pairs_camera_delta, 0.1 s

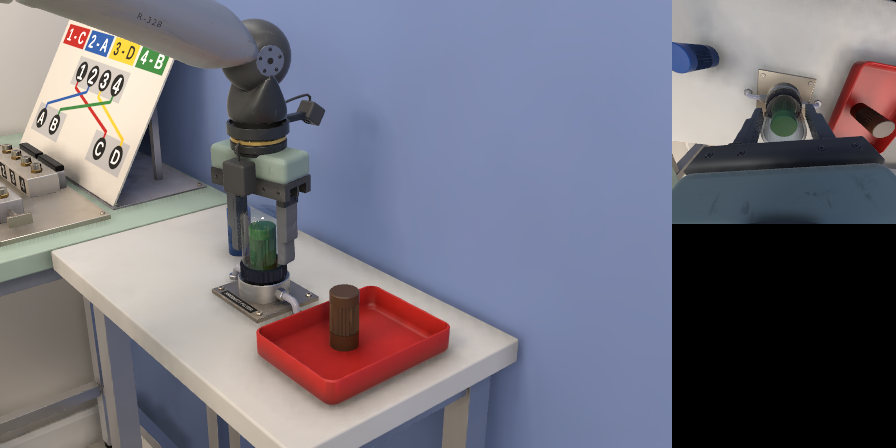R -86 25 921, 0 92 38, 81 22 -54, 60. Camera 444, 0 -92 -38

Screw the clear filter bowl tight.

position x=+0 y=+0 z=+0 rotation rx=+0.0 ry=-8.8 rz=-3.6
